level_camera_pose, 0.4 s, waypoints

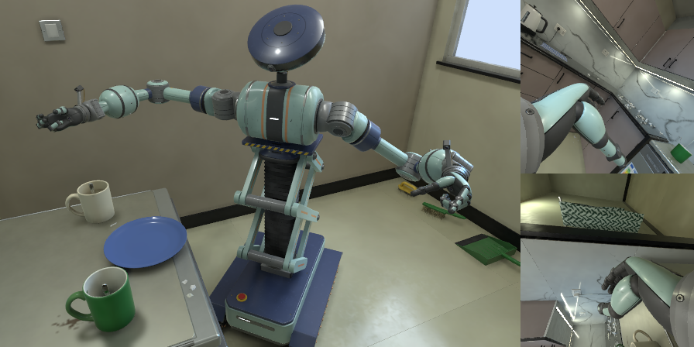R -651 362 1047, 28 -40 -87, -83 36 -43, 25, tips 15 27 124, 23 67 125, 6 67 125, -10 40 66. L 430 488 748, -89 23 -39, -36 16 92, 72, tips 15 12 123, 15 -105 124, 6 -43 74, -10 -40 66. Camera 586, 0 48 88, 100 0 0
R337591512528460413417536457025t500500500i500500500m500500500r500500500 L608622437411523461464516592072t500500500i500500500m500500500r500500500

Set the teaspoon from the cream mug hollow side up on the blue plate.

R330583498516427434431540440026t500499500r500500499 L608622437411523461464516592071i500500501m500499499
